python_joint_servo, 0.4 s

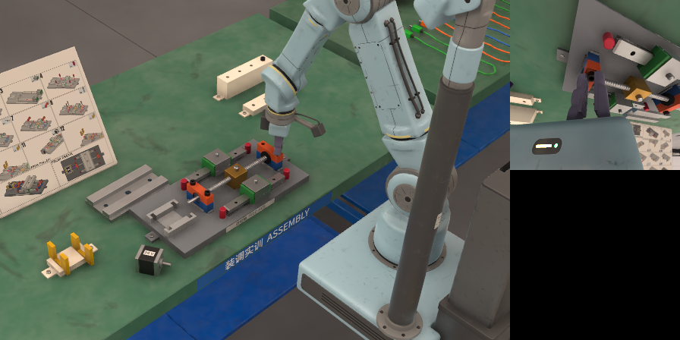R joints -11 23 -7 132 -1 29 -44, 423 31 79, 0 0 -100, -57 82 0, 10. Torso joints 526. Base. Camera -554 1141 1217, 53 -56 -63, -70 -71 4
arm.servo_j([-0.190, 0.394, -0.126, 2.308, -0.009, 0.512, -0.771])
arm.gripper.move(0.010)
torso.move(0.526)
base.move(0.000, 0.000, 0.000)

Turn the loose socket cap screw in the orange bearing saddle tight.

arm.servo_j([-0.411, 0.432, -0.395, 2.291, 0.239, 0.545, -0.070])
arm.gripper.move(0.000)
